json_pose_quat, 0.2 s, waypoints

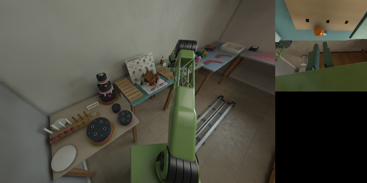R 982 -365 905, -23 -25 -94, 77 -64 -1, 13. Base. Camera 21 189 1632, 70 -5 -71, -7 -100 0
{"arm": {"position": [0.982, -0.365, 0.905], "rotation": [0.068, 0.892, 0.417, -0.159], "gripper": 0.013}, "base": [0.000, 0.000, 0.000]}

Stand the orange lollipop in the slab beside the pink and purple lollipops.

{"arm": {"position": [0.976, -0.361, 0.903], "rotation": [0.071, 0.911, 0.358, -0.192]}, "base": [0.000, -0.001, 0.000]}
